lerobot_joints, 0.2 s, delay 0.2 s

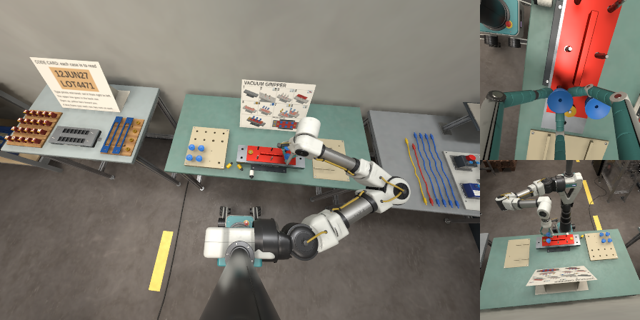R joints 97 68 -75 137 102 -101 94, 431 -258 144, 2 -1 -100, 92 -40 2, 27, tips 0 -20 197, 17 10 198, -17 10 197. Torso joints 295. Base. Camera 98 -6 955, 36 1 -93, 1 -100 0
{"j1.pos": 97.0, "j2.pos": 67.7, "j3.pos": -74.9, "j4.pos": 137.1, "j5.pos": 101.9, "j6.pos": -101.5, "j7.pos": 94.3, "grip.pos": 15, "thumb_x.pos": 0.0, "thumb_y.pos": -19.7, "thumb_z.pos": 197.4, "index_x.pos": 17.4, "index_y.pos": 10.2, "index_z.pos": 197.6, "middle_x.pos": -16.9, "middle_y.pos": 9.9, "middle_z.pos": 197.2, "t1.pos": 295.3, "forward.pos": 0.0, "left.pos": 0.0, "turn_left.pos": 0.0}

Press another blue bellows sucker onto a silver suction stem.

{"j1.pos": 97.6, "j2.pos": 67.5, "j3.pos": -74.4, "j4.pos": 136.8, "j5.pos": 103.1, "j6.pos": -102.2, "j7.pos": 94.4, "grip.pos": 14, "thumb_x.pos": 0.0, "thumb_y.pos": 9.5, "thumb_z.pos": 186.6, "index_x.pos": -19.8, "index_y.pos": -12.2, "index_z.pos": 179.2, "middle_x.pos": 18.4, "middle_y.pos": -10.6, "middle_z.pos": 180.0, "t1.pos": 294.8, "forward.pos": 0.1, "left.pos": 0.0, "turn_left.pos": 0.0}
